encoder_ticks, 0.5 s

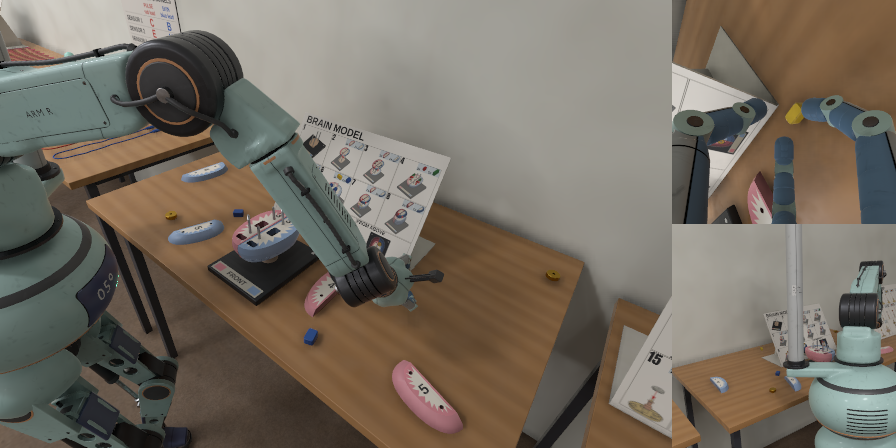R joints 17 64 76 81 45 49, 676 -32 46, 49 56 -67, -45 -50 -74, 35, tips 0 -25 147, 22 13 146, -22 13 146. Torso joints 311. Base. Camera 437 -564 598, 14 80 -58, 99 -14 4
2237,2779,2917,2965,2555,2604,35,0,-25,147,22,13,146,-22,13,146,311,0,0,2048

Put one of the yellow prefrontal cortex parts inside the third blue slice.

2214,2813,2894,3007,2526,2589,35,0,-25,147,23,13,147,-22,13,147,311,0,0,2048
